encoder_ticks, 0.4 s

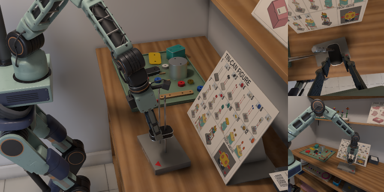R joints 40 38 -17 89 30 51 -79, 438 -419 135, 25 4 -97, 13 -99 -1, 45. Torso joints 345. Base. Camera 222 -1551 1012, 14 83 -54, 98 -18 -4
2502,2485,1854,3059,2394,2629,1147,45,345,0,0,2048

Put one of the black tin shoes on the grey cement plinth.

2511,2551,1870,3082,2444,2547,1093,35,344,0,0,2048
